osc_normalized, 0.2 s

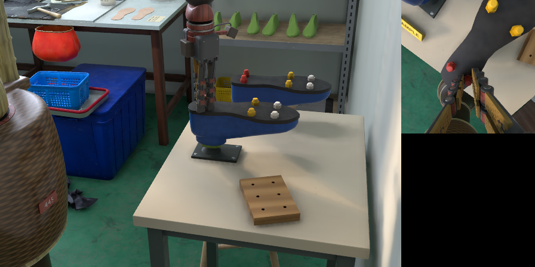R 437 340 157, 0 0 -100, 78 -62 0, 16. Camera 907 -718 697, -36 80 -48, 92 40 -3

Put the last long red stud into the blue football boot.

[0.000, 0.000, 0.000, -0.001, 0.001, 0.005, 0.53]
